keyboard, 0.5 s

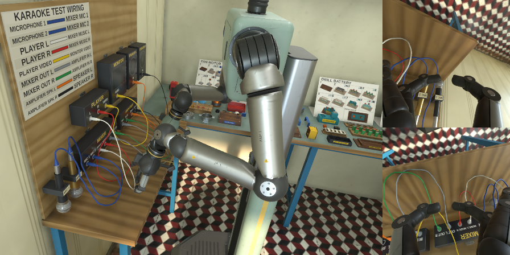R -79 666 1050, -38 92 -5, -24 -15 -96, 19, tips 0 -19 129, 23 103 129, 0 18 130, -23 102 129. L -135 669 754, -40 92 -7, 16 0 -99, 19, tips 0 19 129, 23 -102 129, 0 -18 131, -23 -102 129. Base. Camera 821, 4 48 88, 100 -9 0

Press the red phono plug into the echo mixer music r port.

R> d22 w11 e3 x1
